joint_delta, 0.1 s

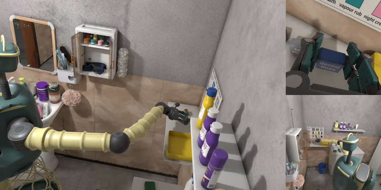R joints 100 43 74 72 36 54 79, 1100 -460 1090, 81 -40 -43, -44 -90 0, 49. Torso joints 631. Base. Camera 14 -1268 2110, 52 65 -55, 82 -57 11

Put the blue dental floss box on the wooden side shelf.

R478481497457486483521494 B500500500
